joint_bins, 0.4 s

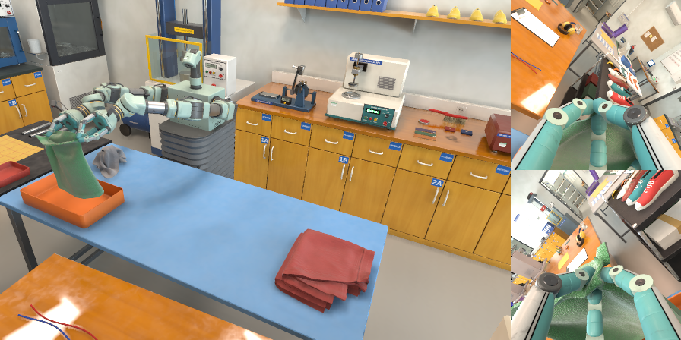R joints 106 11 -98 51 -147 47 36, 857 -91 351, 97 7 -24, -22 -25 -94, 5, tips 0 -8 146, 7 7 146, -12 5 143. L joints 108 8 -94 44 -142 48 27, 857 79 389, 97 -7 -24, 22 -26 94, 0, tips 0 3 146, 3 -7 147, -13 -3 141. Torso joints 248. Base. Camera 1620 1119 940, -79 -36 -50, -44 90 5

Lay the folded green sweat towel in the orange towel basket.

128 127 128 127 128 128 128 63 128 128 128 128 128 128 128 128 128 128 129 128 129 128 128 128 76 128 128 128 128 128 128 128 128 128 128 128 56 128
